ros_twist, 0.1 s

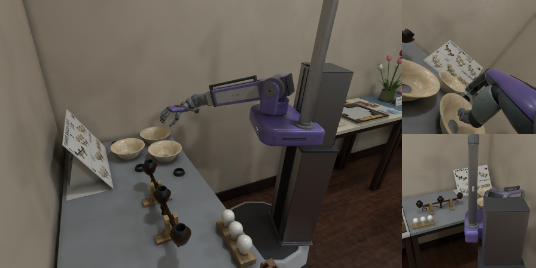R 616 -160 136, 50 28 -82, 73 38 57, 40, tips 15 19 122, 21 75 123, 4 75 123, -12 76 120, -28 77 107. Base. Camera 447 1177 726, -2 -90 -44, -100 2 1

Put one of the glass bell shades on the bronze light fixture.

twist: {linear: {x: -0.055, y: -0.100, z: -0.080}, angular: {x: -0.01, y: -0.13, z: -0.24}}
gripper: {position: 0.041}
thumb: {thumb_x: 0.000, thumb_y: 0.000, thumb_z: 0.000}
index: {index_x: 0.000, index_y: 0.000, index_z: 0.000}
middle: {middle_x: 0.000, middle_y: 0.000, middle_z: 0.000}
ring: {ring_x: 0.000, ring_y: 0.000, ring_z: 0.000}
little: {little_x: 0.000, little_y: 0.000, little_z: 0.000}
cmd_vel: {linear: {x: 0.000, y: 0.000}, angular: {z: 0.00}}
